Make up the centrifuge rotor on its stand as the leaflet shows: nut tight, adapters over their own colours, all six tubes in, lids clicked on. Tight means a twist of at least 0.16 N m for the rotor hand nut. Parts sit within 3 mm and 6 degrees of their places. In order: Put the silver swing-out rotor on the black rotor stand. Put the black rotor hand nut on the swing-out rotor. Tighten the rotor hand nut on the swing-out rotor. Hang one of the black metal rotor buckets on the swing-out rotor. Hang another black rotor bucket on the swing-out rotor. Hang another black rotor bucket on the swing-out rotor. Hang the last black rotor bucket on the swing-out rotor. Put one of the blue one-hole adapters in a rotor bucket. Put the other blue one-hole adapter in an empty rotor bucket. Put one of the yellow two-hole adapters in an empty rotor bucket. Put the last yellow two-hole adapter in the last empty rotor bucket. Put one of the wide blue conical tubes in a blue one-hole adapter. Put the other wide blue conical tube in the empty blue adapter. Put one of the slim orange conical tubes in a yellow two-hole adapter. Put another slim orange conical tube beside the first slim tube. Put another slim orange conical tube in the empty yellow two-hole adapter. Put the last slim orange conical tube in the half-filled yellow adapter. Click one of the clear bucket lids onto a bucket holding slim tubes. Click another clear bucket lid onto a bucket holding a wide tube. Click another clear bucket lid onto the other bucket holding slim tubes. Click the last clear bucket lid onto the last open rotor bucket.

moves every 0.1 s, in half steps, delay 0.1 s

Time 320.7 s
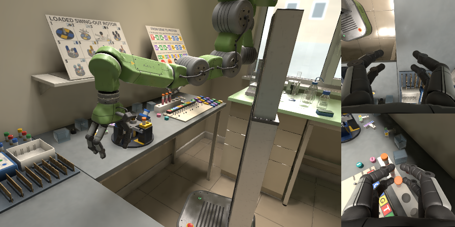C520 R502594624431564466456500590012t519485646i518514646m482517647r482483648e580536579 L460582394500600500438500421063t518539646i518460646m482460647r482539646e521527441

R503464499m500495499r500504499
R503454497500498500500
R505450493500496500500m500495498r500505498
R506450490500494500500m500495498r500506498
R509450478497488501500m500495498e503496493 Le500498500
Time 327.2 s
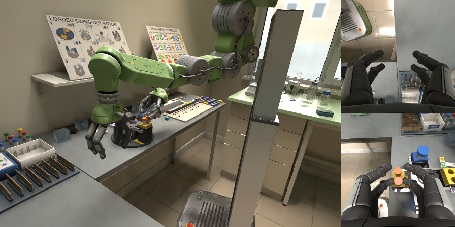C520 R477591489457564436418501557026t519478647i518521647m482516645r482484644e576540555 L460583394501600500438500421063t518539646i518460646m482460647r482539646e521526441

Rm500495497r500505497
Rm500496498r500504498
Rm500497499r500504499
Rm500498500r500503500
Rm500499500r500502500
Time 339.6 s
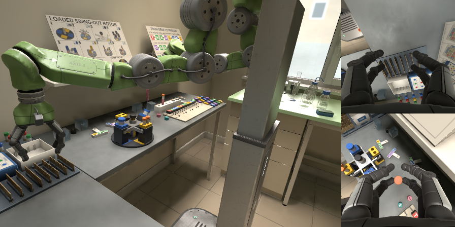C520 R465564551440577478466500594013t519485647i518515646m482516647r482484647e565528522 L413583384500600500420500439063t518539646i518460646m482460647r482539646e484525413

R446494408499520502500r500512496
R446496408499530502500
R444500407500538500500r500512495
R445502405499540502500m500487495
R445504405499538502500
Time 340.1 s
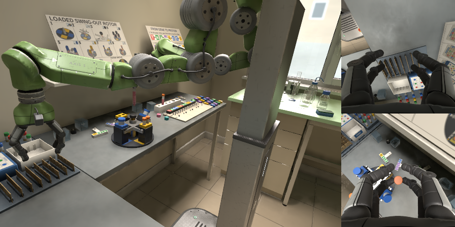C520 R449564526436577496493500600013t519485647i518515646m482516647r482484647e563529515 L413582384500600500420500439063t518539646i518460646m482460647r482539646e484525413

R448508413499530502500r500512495
R454510424499518502500r500513495
R467510442499510502500m500486495
R480506462
R491502479
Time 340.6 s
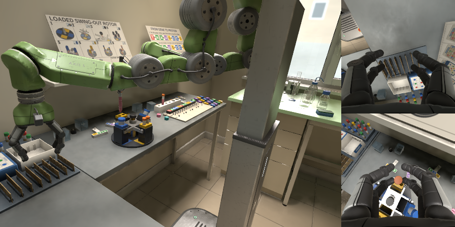C520 R437566508436577506509500600013t519485647i518515646m482516647r482484647e554528510 L413583384500600500420500439063t518539646i518460646m482460647r482539646e484525414

hold
R504500501500500500500m500485495r500514495
hold
hold
Rm500485494
hold
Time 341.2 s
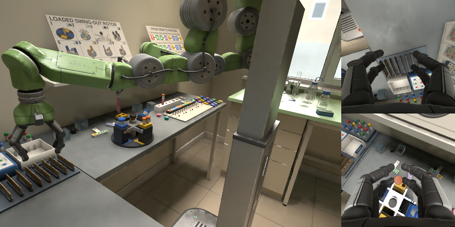C520 R436567507436577506509500600013t519485647i518515646m482516647r482484647e553528510 L413583384500600500420500439063t518539646i518460646m482460647r482539646e484525414

Rr500515494
Rm500485494
hold
Rm500484494r500516494
hold
hold
R504498501m500484493
Rr500517494
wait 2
Rm500484493
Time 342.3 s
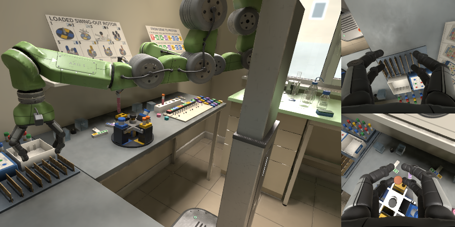C520 R436566508436577506509500600013t519485647i518515646m482515647r482484647e553528510 L413583384500600500420500439063t518539646i518460646m482460647r482539646e484525414

R504504500r500518493
R508516501e502518501 Le498498499
R508528501498500499500
R506534500r500519492
R504542501
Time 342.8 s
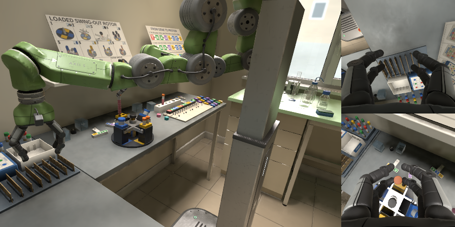C520 R437571508436577505509501600013t519485647i518515646m482515647r482484647e554531510 L413583384500600500420500439063t518539646i518460646m482460647r482539646e484525414

R504558501m500483493
R504564501
R504564501r500519492
R502552501
R503538499
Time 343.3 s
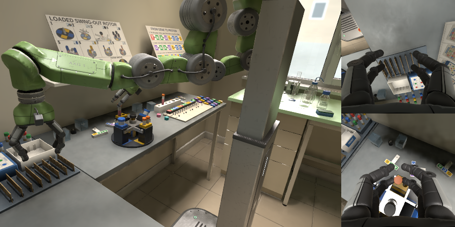C520 R437587508437577505509501600013t519485647i518515646m482515647r482484647e554536510 L413583384500600500420500439063t518539646i518460646m482460647r482539646e484525414

R504522500r500520491
hold
hold
hold
Rm500482493r500520491
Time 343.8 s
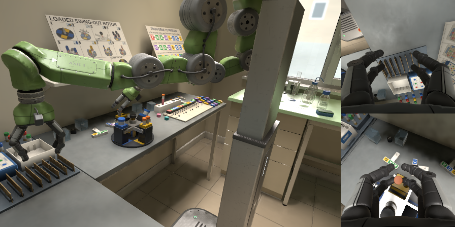C520 R437591508436577505509501600013t519485647i518515646m482516647r482484647e554537510 L413583384500600500420500439063t518539646i518460646m482460647r482539646e484525414

hold
hold
Rr500521491
hold
hold
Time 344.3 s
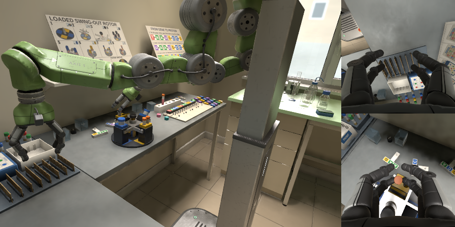C520 R437591508436577505509501600013t519485647i518515646m482516647r482485647e554537510 L413583384500600500420500439063t518539646i518460646m482460647r482539646e484525414

Rt500495500i500505500m500487493r500515492
Rt500490500i500510500m500493494r500509493
Rm500495494r500507493
Rm500495496r500505495
Rm500496497r500503497
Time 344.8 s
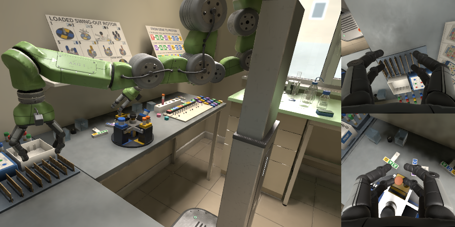C520 R437591508436577505509501600031t519476647i518523646m482517644r482485643e554537510 L413583384500600500420500439063t518539646i518460646m482460647r482539646e484525414

Rm500498499r500501499
Rm500499500r500500501
Rm500501501r500499501
Rm500502501r500498501
Rm500503501r500497501
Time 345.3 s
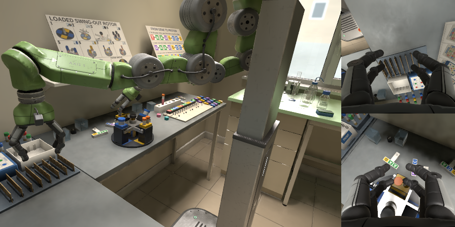C520 R437591508436577505509501600033t519475647i518525646m482518644r482482644e554537510 L413583384500600500420500439063t518539646i518460646m482460647r482539646e484525414

R502494501m500505502r500494502
R502484501m500505502r500494502
R504476501r500495502
R506472502500496500500m500503501
R513476511501492498500
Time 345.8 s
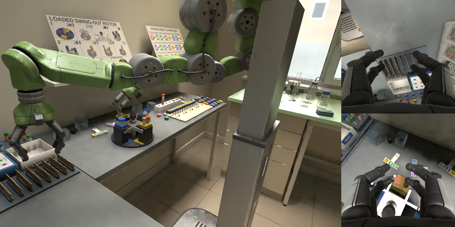C520 R437587508436577505509501600033t519475647i518525646m482524646r482476646e555536510 L413583384500600500420500439063t518539646i518460646m482460647r482539646e484525414

R523480528500484496500m500501500
R538486547500474494500
R552490565500462489500
R559492575501454487500
R559490575503450488500
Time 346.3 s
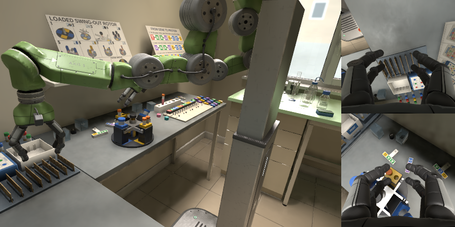C520 R447584519442581491485501599033t519475647i518525646m482525646r482475647e560534515 L413583384500600500420500439063t518539646i518460646m482460647r482539646e484525414

R556492571505448487500
R552492570505448487500
R553494568507448488500
R554492566510448487500
R552492565511446487500
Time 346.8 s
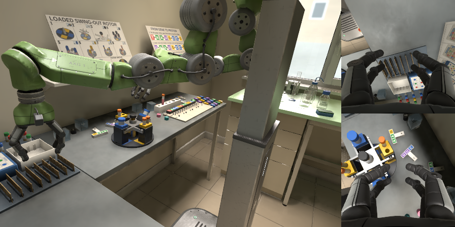C520 R462582537460587471441500581033t519475647i518525646m482525646r482475647e556530523 L413583384500600500420500439063t518539646i518460646m482460647r482539646e484525413

R552492565511444487500
R552494565511444489500
R552494565513442490500
R554492566516442491500
R554492566517442494500
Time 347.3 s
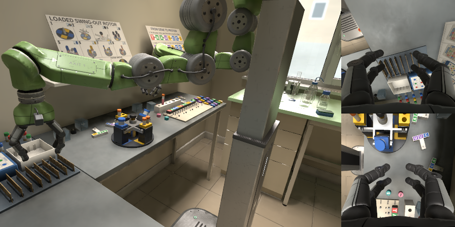C520 R476580554485593466409500540033t519475647i518525646m482525646r482475647e549525533 L413583384500600500420500439063t518539646i518460646m482460647r482539646e484525413

R556492567517440496500
R557492568517438496500
R559492568518438498500
R562494572519438501500
R563494574518438503500
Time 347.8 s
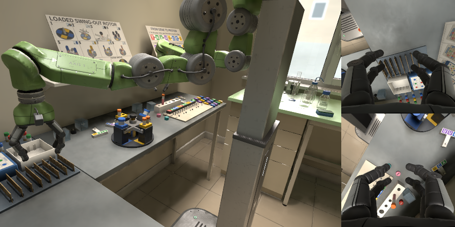C520 R491579572502598478401499485033t519475647i518525646m482525646r482475647e550525537 L413583384500600500420500439063t518539646i518460646m482460647r482539646e484525413

R560496582517436505500
R549504588517436507500
R530518593514440508500
R506530590512446507500
R478538573512454509500
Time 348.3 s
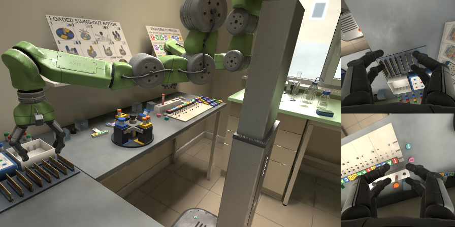C520 R503581595504600494425499433033t519475647i518525646m482525646r482475647e551533545 L413582384500600500420500439063t518539646i518460646m482460647r482539646e484525413

R466536549510464508500
R470526527507478505500
R480512512505490504500
R492504503503496503500
hold
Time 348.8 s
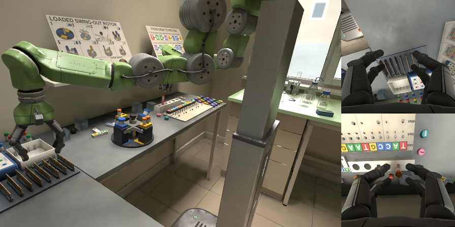C520 R496588605501600499443500418033t519475647i518525646m482525646r482475647e547536549 L413583384500600500420500439063t518539646i518460646m482460647r482539646e484525413

hold
hold
hold
hold
R503508499e500492500 Le498490499
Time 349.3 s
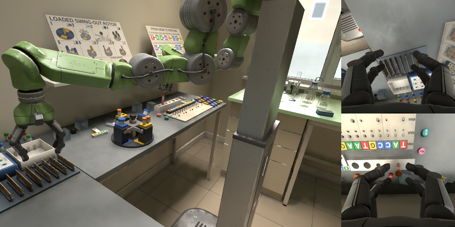C520 R496588605500600500443500418033t519475647i518525646m482525646r482475647e547536549 L413583384500600500420500439063t518539646i518460646m482460647r482539646e484525413

R503520499e501496496
R504534500
R504542501
R501532503
R502520501
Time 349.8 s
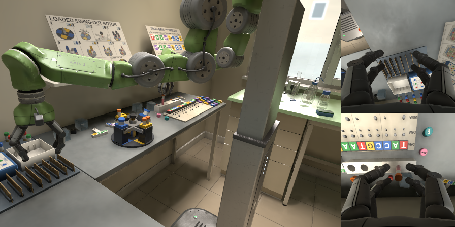C520 R496596605500600500443500418033t519475647i518525646m482525646r482475647e547537548 L413583384500600500420500439063t518539646i518460646m482460647r482539646e484524413

R503508499
hold
R503498499
hold
hold
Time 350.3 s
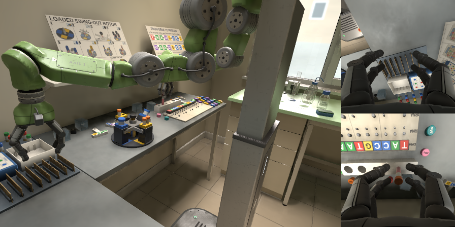C520 R496597605500600500443500418033t519475647i518525646m482525646r482475647e547538548 L413582384500600500420500439063t518539646i518460646m482460647r482539646e484524413

hold
Rt500505500i500495500m500495500r500506500
Rt500510500i500490500m500490500r500510500
Rt500504499i500495499m500494499r500506499
Rt500501500i500499500m500499500r500501500
Rt500503500i500497500m500496500r500503500
